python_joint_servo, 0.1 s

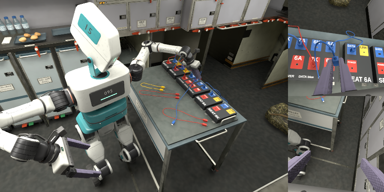R joints 136 68 -119 100 -40 78 126, 429 -228 1068, 6 63 -78, 99 -10 0, 128. L joints 80 133 -71 114 -103 75 75, 203 711 985, 26 48 -84, 96 -6 26, 15. Torso joints 291. Base. Camera 858 -284 1728, -62 45 -64, 59 81 1
right.servo_j([2.371, 1.179, -2.073, 1.752, -0.699, 1.355, 2.195])
right.gripper.move(0.128)
left.servo_j([1.403, 2.313, -1.239, 1.987, -1.796, 1.305, 1.316])
left.gripper.move(0.015)
torso.move(0.291)
base.move(0.000, 0.000, 0.000)

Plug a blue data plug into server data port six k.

right.servo_j([2.370, 1.180, -2.074, 1.753, -0.700, 1.353, 2.194])
left.servo_j([1.393, 2.353, -1.390, 1.983, -2.045, 1.128, 1.231])
left.gripper.move(0.000)
